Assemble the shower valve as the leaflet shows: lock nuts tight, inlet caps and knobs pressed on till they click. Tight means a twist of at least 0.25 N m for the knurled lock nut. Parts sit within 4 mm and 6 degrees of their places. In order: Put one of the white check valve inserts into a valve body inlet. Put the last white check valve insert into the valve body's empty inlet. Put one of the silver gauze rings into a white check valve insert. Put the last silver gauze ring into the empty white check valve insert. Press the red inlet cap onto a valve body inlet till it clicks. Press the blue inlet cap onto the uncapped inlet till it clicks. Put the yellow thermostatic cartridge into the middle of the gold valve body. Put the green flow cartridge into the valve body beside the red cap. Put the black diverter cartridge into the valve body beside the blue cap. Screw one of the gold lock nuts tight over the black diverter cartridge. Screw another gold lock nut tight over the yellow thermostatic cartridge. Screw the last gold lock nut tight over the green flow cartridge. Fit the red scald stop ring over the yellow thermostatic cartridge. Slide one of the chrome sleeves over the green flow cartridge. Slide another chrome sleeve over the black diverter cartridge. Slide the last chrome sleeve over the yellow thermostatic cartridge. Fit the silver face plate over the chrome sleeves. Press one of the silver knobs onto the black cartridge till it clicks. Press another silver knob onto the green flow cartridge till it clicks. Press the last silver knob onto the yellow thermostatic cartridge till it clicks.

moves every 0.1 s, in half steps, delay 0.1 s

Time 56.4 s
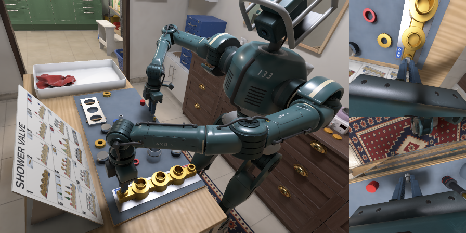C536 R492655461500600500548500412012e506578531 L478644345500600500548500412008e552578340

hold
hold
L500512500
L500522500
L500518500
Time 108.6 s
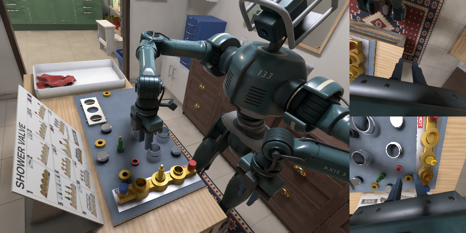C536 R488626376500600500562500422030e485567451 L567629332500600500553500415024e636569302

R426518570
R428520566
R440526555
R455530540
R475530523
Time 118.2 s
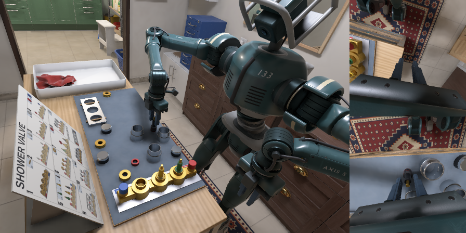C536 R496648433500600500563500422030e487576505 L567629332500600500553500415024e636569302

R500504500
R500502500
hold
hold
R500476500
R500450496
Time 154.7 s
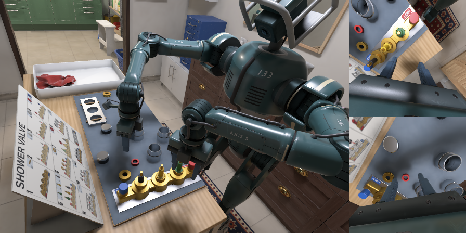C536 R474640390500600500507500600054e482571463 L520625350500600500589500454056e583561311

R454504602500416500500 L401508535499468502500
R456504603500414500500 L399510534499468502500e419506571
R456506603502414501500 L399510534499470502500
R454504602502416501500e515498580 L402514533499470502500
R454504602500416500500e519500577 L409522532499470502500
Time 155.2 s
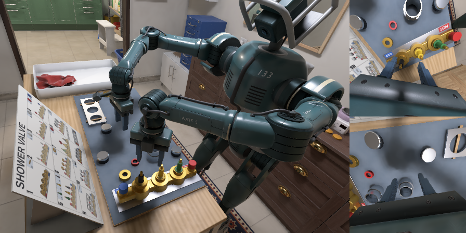C536 R462641418500600499435500576054e482573489 L493628359500600500598500482056e561564328

R454504602500416500500e522500572 L424538526499472502500
R454506602500414500500 L443556518499474502500
R455504601499414502500 L467572508499476502500
R455504601499416502500 L484574501499478502500
R455504601502416501500 L495558497499484502500
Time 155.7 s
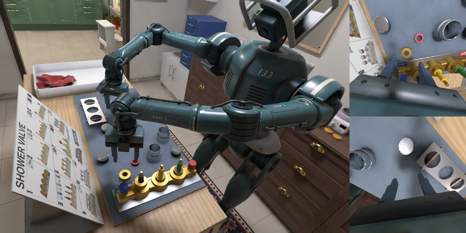C536 R449643448500600499400500501054e490574511 L475641366501600500600499510056e547577349

R454504602502414501500 L498538499
R454504602499414502500 L500518500
R454504602499416502500
R454504602501416503500
R455506601502416501500 L499500497
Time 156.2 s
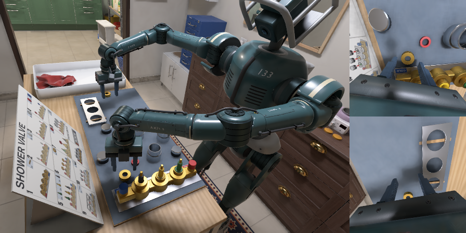C536 R438644473500600499423500436054e495575519 L475648366500600500599500515056e547580350

R458512595502420501500
R462516582501428503500
R473522556501452503500
R485522528502476501500
R495516509
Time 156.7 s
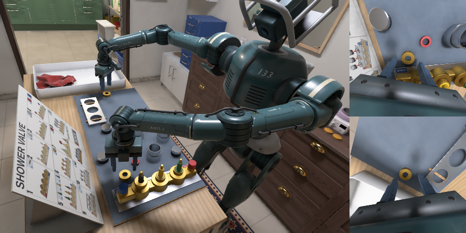C536 R429647496500600500476500403054e497577521 L475648366500600500599500514056e547580350

R499506502500498500500
hold
hold
hold
L503516499
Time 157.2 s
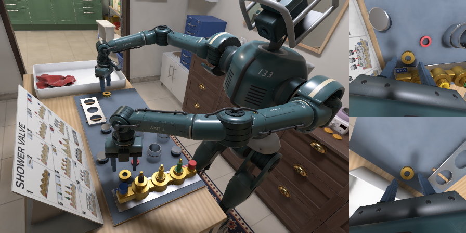C536 R428649497500600500480500402054e496577521 L475648366500600500599500514056e547580350

L503532499
L503540499
L500536500
L500526500
L500516500500500500474
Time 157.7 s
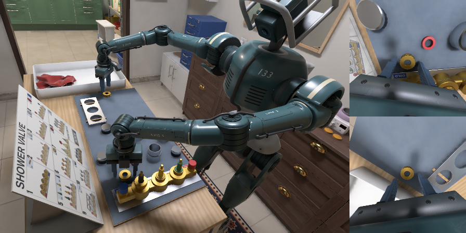C536 R428649497500600500480500402054e496577521 L475656366500600500599500514056e547584351

L499508502
L499504502
L500502500
hold
hold
L500478500500496500500
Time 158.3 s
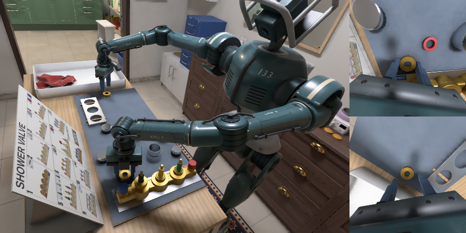C536 R428649497500600500480500402054e496577521 L475658366500600500599500514041e547585352

L500454500500492500500
L503432499499490502500e503452477
Re500492500 L508424497500486500500e507446472
L518426496500486500500e513448466
L530434495501486498500
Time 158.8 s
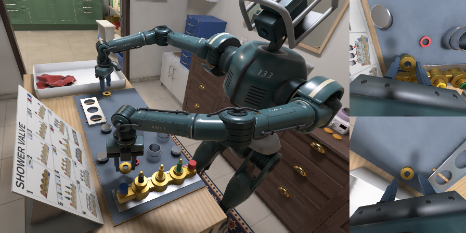C536 R428649497500600500480500402054e496577521 L476643366499600500597501523041e549574346

L540444491501486498500
L551450488500484500500
L568456486500484500500
L578460484501484498500
L578468484501484498500e554462442
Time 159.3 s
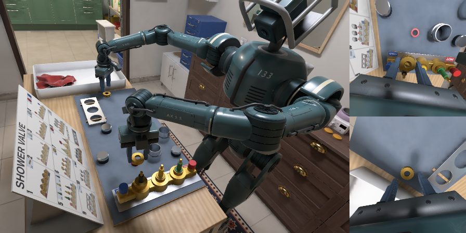C536 R428649497500600500480500402054e496577521 L488630363499600499594501535041e557565333

L572480487501484498500
R500500500 L557500489501486498500
L541518490501490498500
L523526494
L510524498
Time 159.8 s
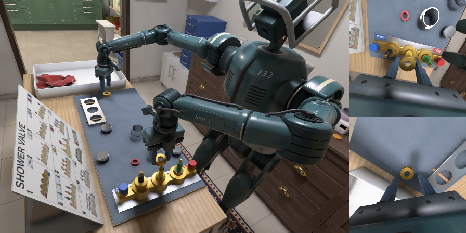C536 R428649497500600500480500402054e496577521 L505627360499600500588501547041e569560321

L502514501
hold
L500500500
hold
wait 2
L500500500500498500500
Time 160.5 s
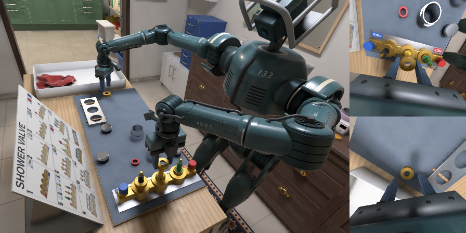C536 R428649497500600500480500402054e496577521 L506631359500600500588500547041e569562320

hold
hold
R502516501 L500508500
R504534502 L500518500
R504542502 L499524502
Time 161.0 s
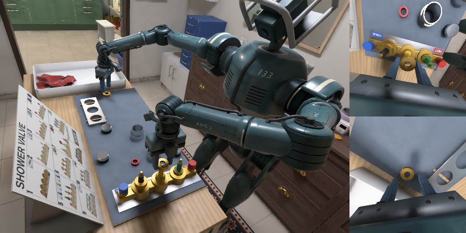C536 R429653497500600500480500402054e496577520 L506633359500600500588500548041e569563320

R502536501 L499526502
R500526500 L500526500
R500518500500500500476 L501528498
L500532500
R500504500 L500534500
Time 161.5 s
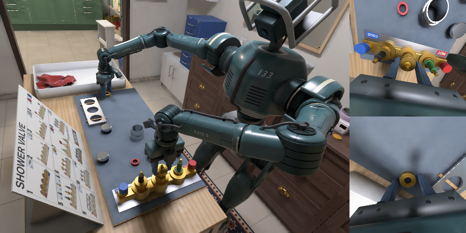C536 R429659497500600500480500402048e495579519 L506639359500600500588500548041e568566320

L500526500
L500516500
L500508500
hold
hold
L499504502500544500500e499496502
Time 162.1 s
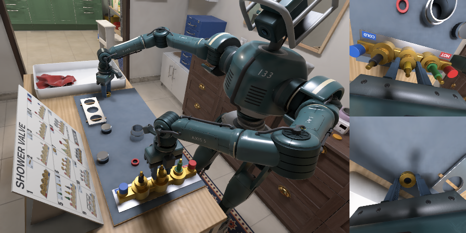C536 R429659497500600500480500402041e495579519 L506644359500600500588500548041e567569321

L499504502500588500500
L499504502500608500500
L499504502500608500500e501508498
L499504502502608501500
L499504502502610501500e501506498
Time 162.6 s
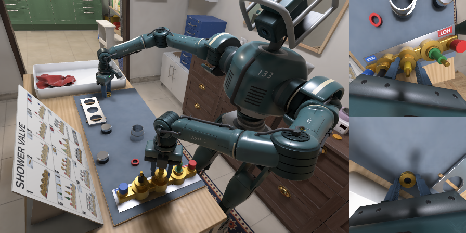C536 R429659497500600500480500402041e495579519 L506644359500600499598500481041e567570321

L499504502502610501500
L499504502502610501500
L499504502502608501500e500502500
L499504502502608501500
L499504502502610501500
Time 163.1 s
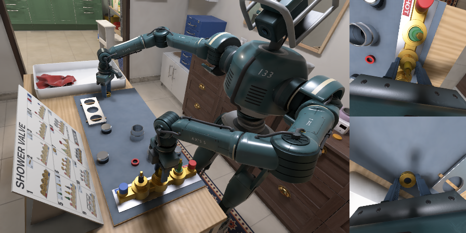C536 R429659497500600500480500402041e495580519 L506644359500600500529500404041e568571320

L499504502502610501500
L499504502502608501500e500502500
L499504502503608499500
L501504503503610499500
L501504503502610501500
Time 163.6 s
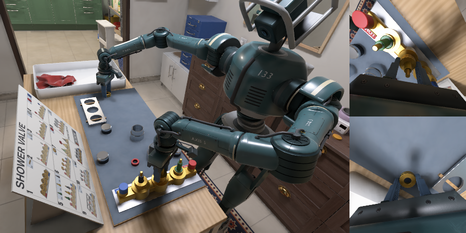C536 R429659497500600500480500402041e495580519 L506644359500600500436500424041e568572320

L499504502502608501500e500500500
L499504502501608498500
L499504502500610500500
L500504500500610500500
L500504500501608498500e500502500
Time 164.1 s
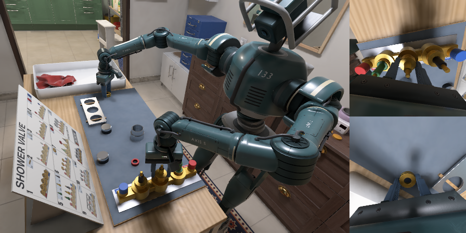C536 R429659497500600500480500402041e495580519 L506644359500600500400500502041e568573320

L499504502501610498500
L499504502500610500500
L499504502500608500500e500504500
L499504502501608498500
L499504502501608498500
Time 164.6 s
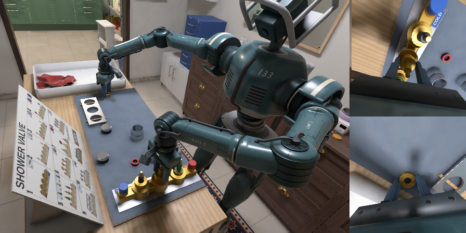C536 R429659497500600500480500402041e495579519 L506644359500600499447500585041e568574320

L499504502500608500500e499500502
L499504502502602501500
L499504502502564501500
L499504502500526500500
hold
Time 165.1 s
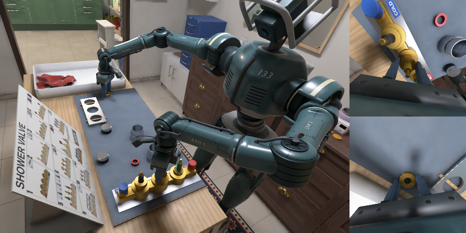C536 R429659497500600500480500402041e495580519 L506644359500600499529501596041e568574320

hold
L500500500
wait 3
L499502502500500500512
L499504502
L499504502500496500500
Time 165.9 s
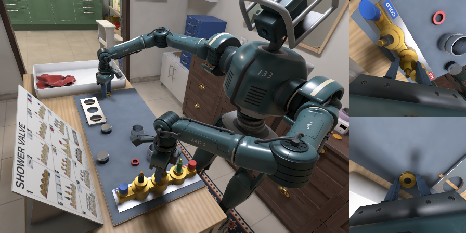C536 R429659497500600500480500402041e495580519 L506644359500600499532501595042e568574320

L500500500500484500500
L500498500500448500500
L500498500500412500500
L500500500500394500500e500498500
L500500500500390500500
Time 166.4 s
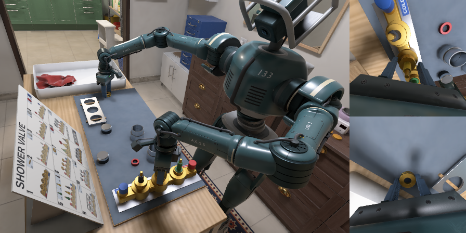C536 R429659497500600500480500402041e495579519 L506645360500600499487501599053e568575320

L500498500500390500500e499492502
L500500500500392500500
L500500500500392500500
L498500499500390500500e500496500
L500500500498390499500
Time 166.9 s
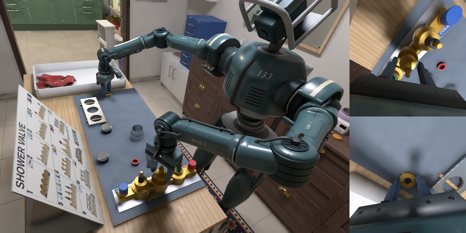C536 R429659497500600500480500402041e495580519 L506644359500600500414500551053e568574320

L499500502498392499500
L500502500500392500500e500498500
L498500499500390500500
L500500500500390500500
L500500500500390500500e500498500
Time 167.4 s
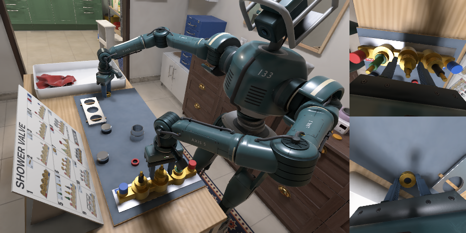C536 R429659497500600500480500402041e495579519 L506644359500600500411500454053e568573320

L500500500500390500500
L500500500500390500500e500494500
L500502500501390498500
L500500500500392500500e499490502
L500500500498392499500
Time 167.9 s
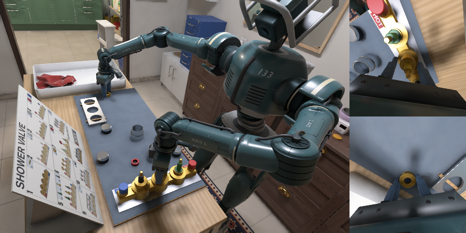C536 R429659497500600500480500402041e495579519 L506644359499600500492500400053e568573320

L499498502500390500500
L498500499500390500500
L500502500500390500500e499492502
L500500500500390500500
L500500500500390500500
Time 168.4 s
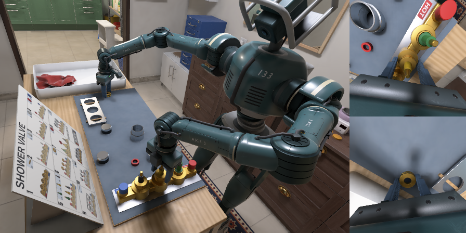C536 R429659497500600500480500402041e495580519 L506645359499600500580500440053e568571320

L498500499500390500500e500496500
L500500500500396500480
L500500500500426500500
L500502500500458500500
hold
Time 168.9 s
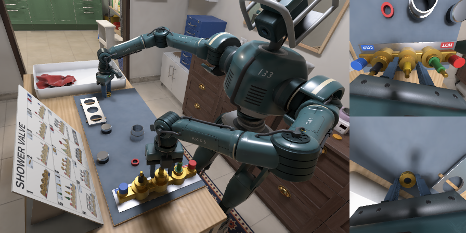C536 R429659497500600500480500402041e495579519 L506644359499600500596501529042e568570320

L500500500500508500500
L500500500500550500500e499494502
L500500500500588500500
L500500500500608500500
L500500500500612500500
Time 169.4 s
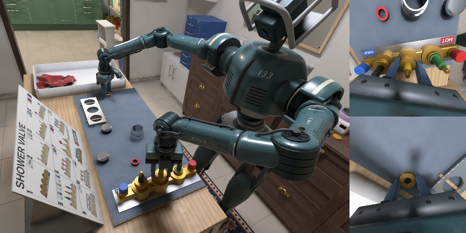C536 R429659497500600500480500402041e495580519 L506645359499600500600501499041e568570320

L500500500500612500500e500500500
L500500500500612500500
L500500500500612500500
L500500500500612500500
L499500502500612500500e500502500
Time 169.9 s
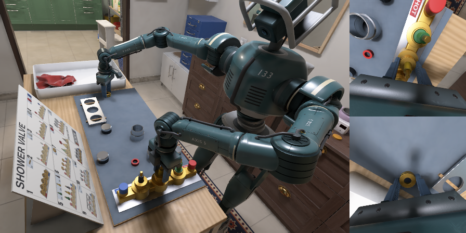C536 R429659497500600500480500402041e495580519 L506645359499600500551500414041e568572320

L499500502500612500500
L499500502500612500500
L499500502501612498500e500504500
L499500502503614499500
L499500502502612501500e500500500
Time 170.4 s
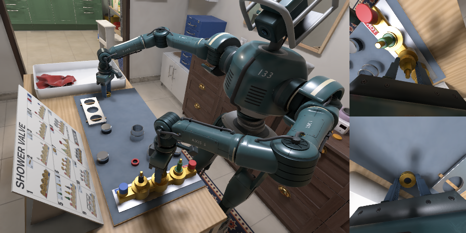C536 R429659497500600500480500402041e495579519 L506645359500600500453499412041e568573320

L499500502502612501500
L499500502501612498500
L499500502501612498500e499500502
L501500503500612500500
L501500503500612500500
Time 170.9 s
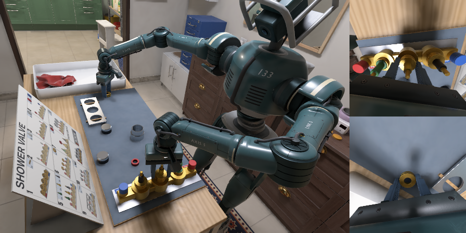C536 R429659497500600500480500402041e495579519 L506645359500600500400500495041e568574320

L501500503503612499500e500500500
L501500503503614499500
L501500503501612498500
L501500503500612500500
L501500503500612500500e500502500
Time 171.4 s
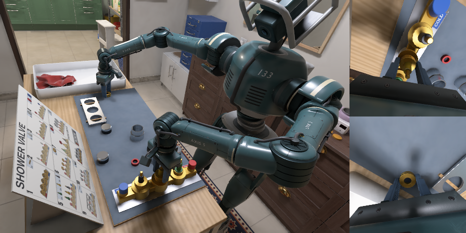C536 R429659497500600500480500402041e495579519 L506645359500600499453501588041e568575320

L501500503501612498500
L502500501501604498500e502496501
L502500501502568501500
hold
L502500501501504498500
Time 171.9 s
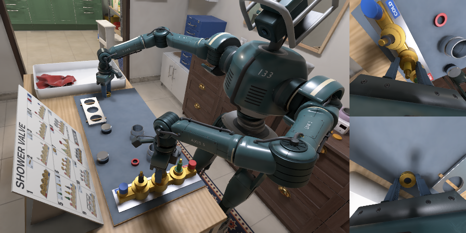C536 R429659497500600500480500402041e495579519 L506645359499600499532501595041e568574320

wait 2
L502500501500500500512
hold
L502500501501496498500
L502500501501484498500
L502500501500448500500
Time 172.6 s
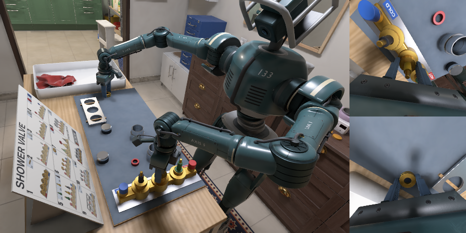C536 R429659497500600500480500402041e495579519 L506645359500600499530501595047e568575320

R500502500 L500500500500410500500
L498500499500392500500e499496502
L498500499500390500500
L500500500498390499500
Re500500500 L500502500500392500500e499496502
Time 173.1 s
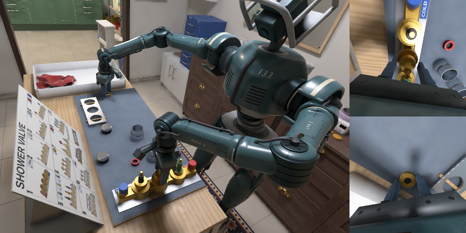C536 R429659497500600500480500402041e495579519 L506645359500600500458500591053e568574320

L500500500500392500500
L500500500500390500500
L500500500498390499500e500500500
L500500500500392500500
L499500502500390500500e499492502
